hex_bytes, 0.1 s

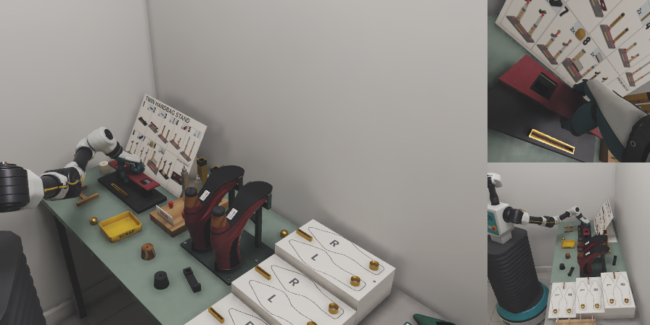R -442 1025 1556, 3 99 -16, 76 8 65, 27, tips 14 26 123, 24 72 125, 6 64 123, -10 43 56, -22 41 51. Base. Camera 1076, 0 52 85, 100 0 0

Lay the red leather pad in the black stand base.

8058068217F87FC810DEB800800800800800800800800800800800800800800800800800800
